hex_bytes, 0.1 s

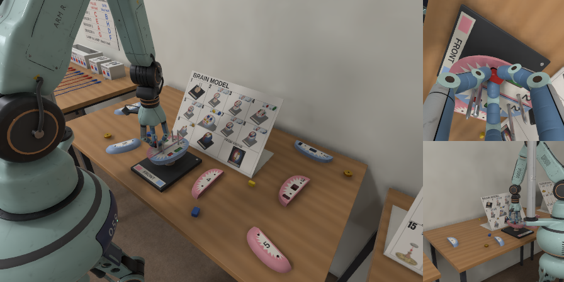R -183 492 672, 0 100 0, 62 0 79, 10, tips 0 -12 146, 12 7 146, -12 7 146. Base. Camera 598, 2 58 81, 100 -4 0

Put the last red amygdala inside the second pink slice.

800800819800800800FFF800800800800800800800800800800800800
